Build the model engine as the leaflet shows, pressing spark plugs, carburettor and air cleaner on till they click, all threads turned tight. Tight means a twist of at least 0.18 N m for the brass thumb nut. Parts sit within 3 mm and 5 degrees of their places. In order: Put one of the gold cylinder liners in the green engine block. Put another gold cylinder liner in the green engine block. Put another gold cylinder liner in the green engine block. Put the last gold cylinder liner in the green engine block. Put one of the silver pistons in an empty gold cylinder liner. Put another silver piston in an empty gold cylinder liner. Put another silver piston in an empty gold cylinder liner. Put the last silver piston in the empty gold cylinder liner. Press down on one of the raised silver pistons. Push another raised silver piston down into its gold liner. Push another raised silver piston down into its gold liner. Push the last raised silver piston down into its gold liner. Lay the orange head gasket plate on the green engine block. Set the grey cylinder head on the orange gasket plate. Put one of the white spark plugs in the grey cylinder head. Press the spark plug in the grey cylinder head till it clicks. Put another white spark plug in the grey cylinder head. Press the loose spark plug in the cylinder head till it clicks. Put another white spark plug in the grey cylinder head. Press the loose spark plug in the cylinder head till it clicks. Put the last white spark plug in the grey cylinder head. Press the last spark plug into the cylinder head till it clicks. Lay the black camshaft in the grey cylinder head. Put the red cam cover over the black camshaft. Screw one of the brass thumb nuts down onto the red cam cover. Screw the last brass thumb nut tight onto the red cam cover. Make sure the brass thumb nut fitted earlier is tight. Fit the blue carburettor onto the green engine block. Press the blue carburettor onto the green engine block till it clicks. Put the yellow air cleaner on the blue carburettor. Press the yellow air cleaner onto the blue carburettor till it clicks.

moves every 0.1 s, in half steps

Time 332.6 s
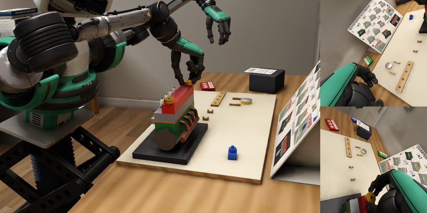C520 R516571498500600500587500549020t515531624i524566625m507565625r490540565l478539559e445526416 L553559599501600500438501578035t516478624i523428625m506428625r490460566l479461560e471553641

Rt503526490i498486496m499486494
Rm500486494r500500497l501501497
Ri498487496r500500497
Rl500500498
Rr500500497l500500498
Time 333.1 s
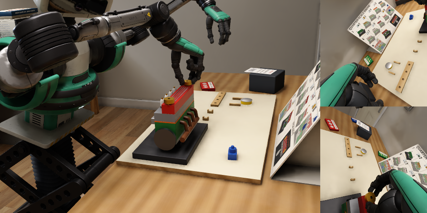C520 R516571498500600500587500549018t516531624i524564625m507564625r491540561l479540555e445526416 L553559599501600500438501578035t516478624i523428625m506428625r491460566l479461560e471553641

hold
R499498502500510500500r499501497l500501498
R499500502500524500500
R499500502500534500500
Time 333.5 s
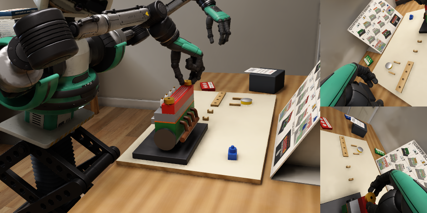C520 R516571498500600500592500538018t514531624i524564625m507564625r490541558l478541552e445525417 L553559599501600500438501578035t516478624i523428625m506428625r491460566l479461560e471553641

R498498499500536500500r500501498l500501498
R498500499498536499500
R500500497498538499500
R500498497500538500500t507525490r500502499
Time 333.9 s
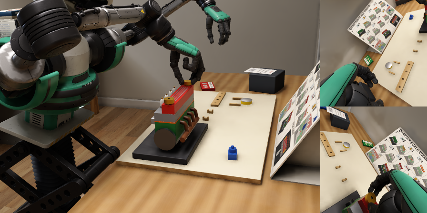C520 R516571498500600500599500512016t510532623i524564625m507564625r490542556l478542551e446520421 L553559599501600500438501578035t516478624i523428625m506428625r491460566l479461560e471553641

R500498500500538500500
R500498500500538500500
R500498500500538500500
R498498499500532500500
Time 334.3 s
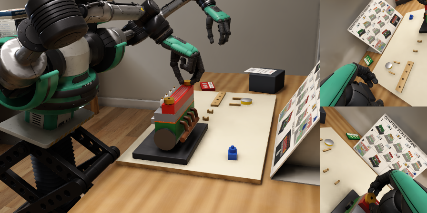C520 R516571498501600500599500487015t507533623i524562625m508564625r490543555l478542551e449517426 L553559599501600500438501578035t516478624i523428625m506428625r491460566l479461560e471553641

R498498499499522502500
R498498499499514502500
R498498499500512500500
R498498499500514500500
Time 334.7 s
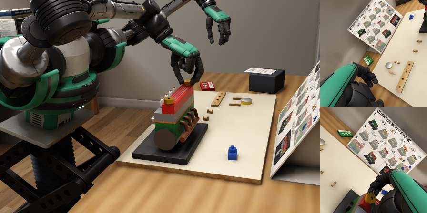C520 R516571498500600500597500475015t505533622i524562625m508564625r490543555l478542551e450515429 L553559599501600500438501578035t516478624i523428625m506428625r490460566l479461560e471553641

R498498499500514500500
R498498499500514500500
R498498499500496500500
hold
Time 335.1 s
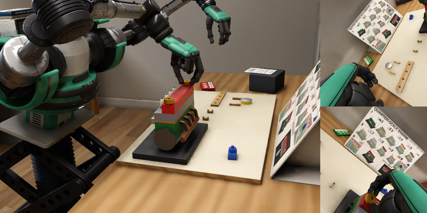C520 R516571498501600500596499472014t505533622i524562625m508564625r490543555l478542551e451515430 L553559599501600500438501578035t516478624i523428625m506428625r491460566l479461560e471553641

hold
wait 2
Rt507515496i498494498m499492497
Rt501503500i500499500m500498500
Rt500499500i500501500m500501500
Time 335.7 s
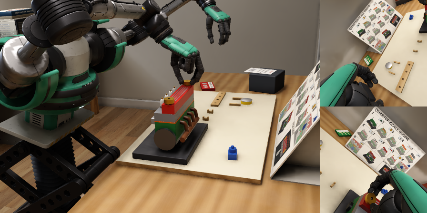C520 R516571498501600500596499472016t505533623i524562625m508564625r490543555l478542551e451515429 L553559599501600500438501578035t516478624i523428625m506428625r491460566l479461560e471553641

Rt501499500i500502500m500501500
Rt501498500i500502500m500502500
R500496500t501498500i500502500m500502500
R500472500t504491500i500508500m500507499r500498502l500499502
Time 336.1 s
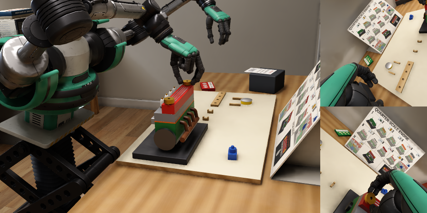C520 R516571498501600500596500471021t505530623i525565625m508567625r490543555l478542551e451515429 L553559599501600500438501578035t516478624i523428625m506428625r491460566l479461560e471553641

R502448494500504500500t506488501i499512500m499510500r500499504l500499503
R514452470500526500500t507489501i499509500m499508500r500498507l501498506
R528472448500548500500t506494501l500500504e499482517
R534508437499558502500m499501500r500499503l500500502e507490519
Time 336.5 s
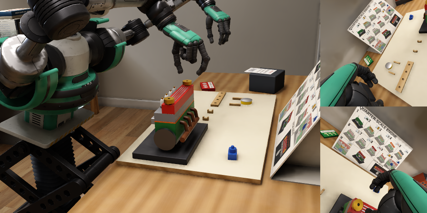C520 R519562492501600501589500454042t512519624i524575625m507576625r490541562l478540556e450512431 L553559599501600500438501578035t516478624i523428625m506428625r491460566l479461560e471553641

R537536434499562502500r500500502l500500502e519504518
R538550433500562500500r500500502e527516517
R538550433498562499500t501500500e529520519
R537550434498562499500r500500502l500500502e532524521
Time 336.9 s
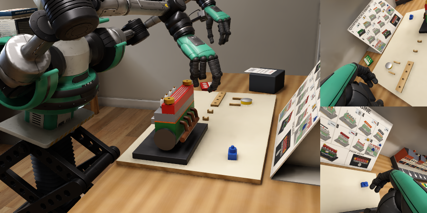C520 R527572477500600500558500419043t514518624i524575625m506576625r490541564l478540558e455514435 L553559599501600500438501578035t516478624i523428625m506428625r491460566l479461560e471553641

R537550434500562500500e532526521
R537550434500562500500
R537552434499562502500r500499501l501499501
R534556437499562502500
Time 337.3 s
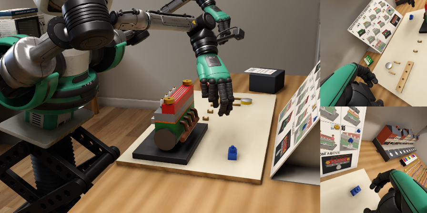C520 R534581465500600500520500402043t515518624i524575625m506576625r490541565l478540559e462522440 L553559599501600500438501578035t516478624i523428625m506428625r491460566l479461560e471553641

R530560445498560499500
R521560463498546499500
R510554482500528500500
R501532493500514500500
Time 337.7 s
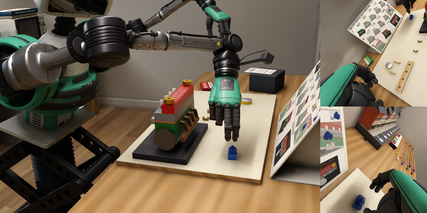C520 R540596454499600500479500402043t515518624i524575625m506576625r490540566l479539560e469533445 L553559599501600500438501578035t516478624i523428625m506428625r491460566l479461560e471553641

R500510497
hold
hold
R503510503
